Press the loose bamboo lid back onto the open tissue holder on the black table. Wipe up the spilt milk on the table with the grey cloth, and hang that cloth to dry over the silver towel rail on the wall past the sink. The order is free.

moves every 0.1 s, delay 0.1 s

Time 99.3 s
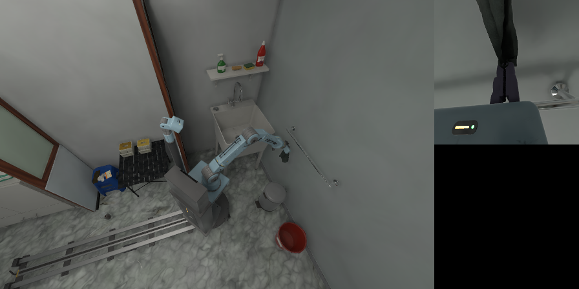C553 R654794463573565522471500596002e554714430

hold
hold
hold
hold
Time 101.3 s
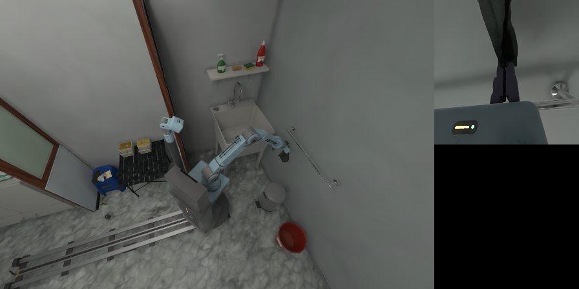C553 R654794463573565522471500596002e554714430

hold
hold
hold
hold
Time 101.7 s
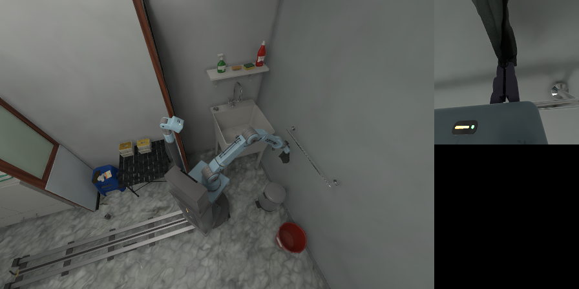C553 R654794463573565522471500596002e554714430

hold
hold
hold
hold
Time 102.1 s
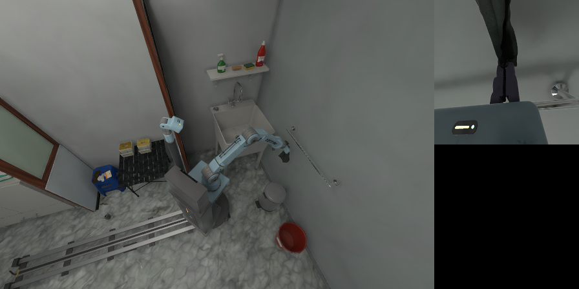C553 R654794463573565522471500596002e554714430

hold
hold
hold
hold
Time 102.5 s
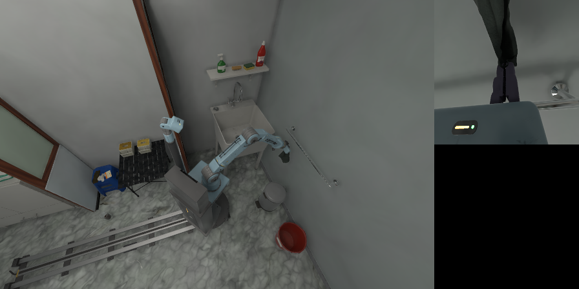C553 R654794463573565522471500596002e554714430

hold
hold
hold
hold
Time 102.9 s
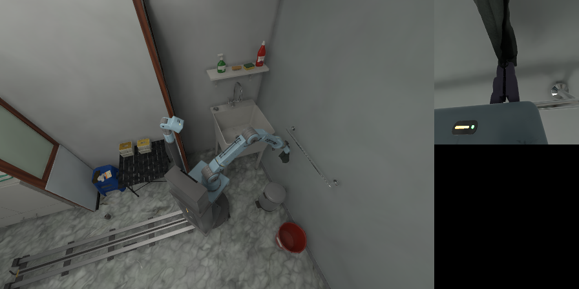C553 R654794463573565522471500596002e554714430

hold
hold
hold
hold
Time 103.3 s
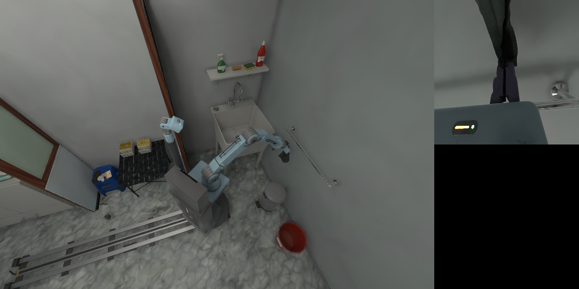C553 R654794463573565522471500596002e554714430

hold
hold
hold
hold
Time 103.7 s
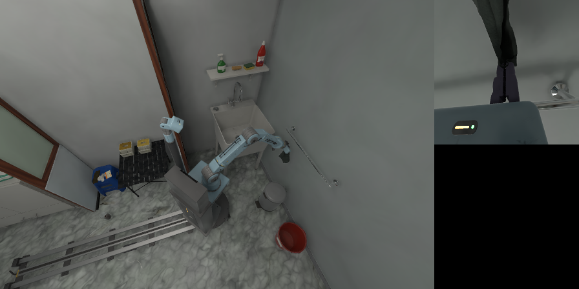C553 R654794463573565522471500596002e554714430

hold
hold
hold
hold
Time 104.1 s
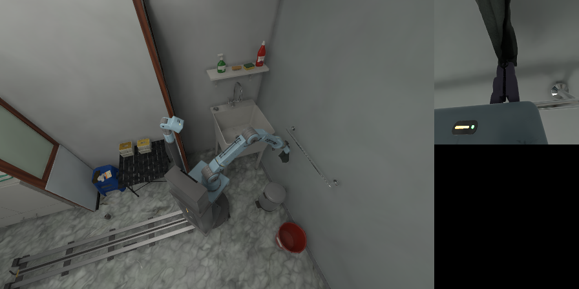C553 R654794463573565522471500596002e554714430

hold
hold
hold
R496493499
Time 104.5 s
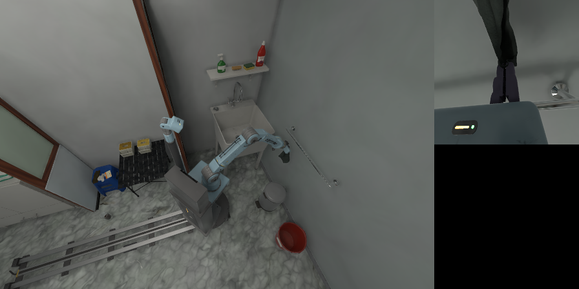C553 R654794463573565522471500596002e554714430

R491486497500500499500
R486476495
R483471495501500498500
R482465495
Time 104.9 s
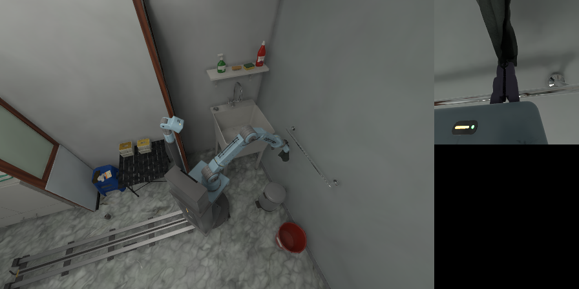C553 R649784461574563523471500596002e547707428

R485464495500500498500
R489460496500500497500
R492455498501500497500
R496453498501500497500
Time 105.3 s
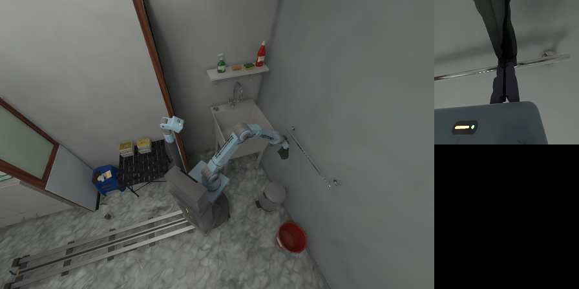C553 R644770460576560523471500596002e539699426

R499451500501500497500
R500452500501500497500
R500452501501500496500
R500452500501500496500
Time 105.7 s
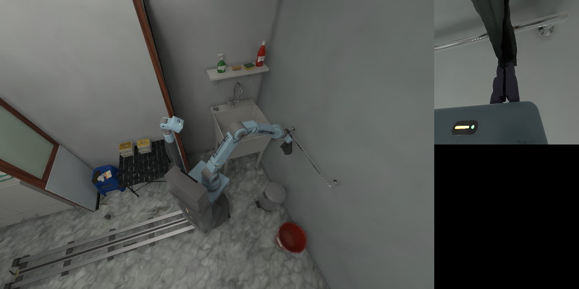C553 R643749459579556524471500596002e530693424

R500451500501500497500
R500453500501500497500e488494501
R500451501501500496500
R499451501501500496500
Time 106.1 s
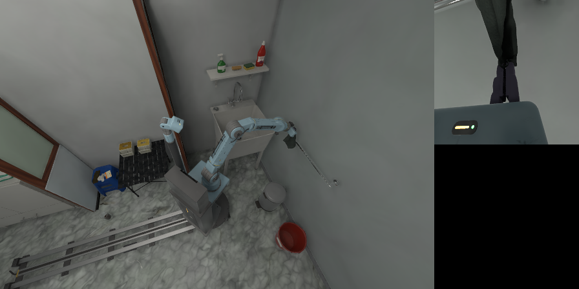C553 R643728460582552525470500595002e525690423

R501452499501501497500
R506457502501500497500
R511462504501500496500
R517475505501500497500
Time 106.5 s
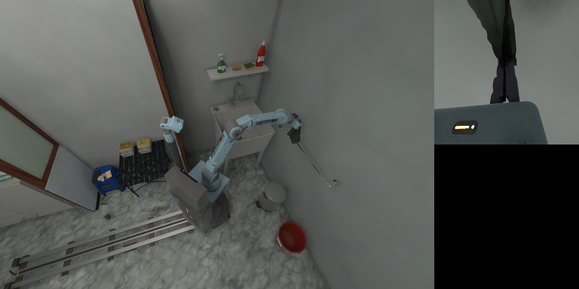C553 R645706460585547526471501596002e525690424

R521485507501500498500
R524494507501500498500
R525498507
R525502507
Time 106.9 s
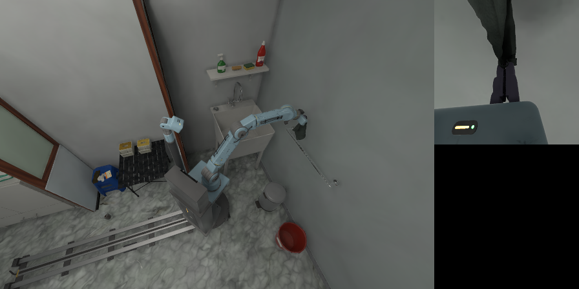C553 R655702463586544526471500596002e535697427

R525504508501500499500
R525504508
R524503507
R521503506500500499500
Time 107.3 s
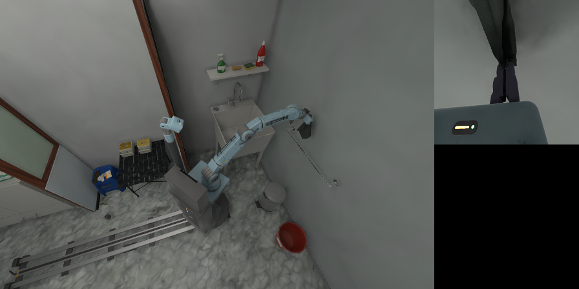C553 R666703467586544527471500596002e549709429

R516502505500500498500
R509501503
hold
hold
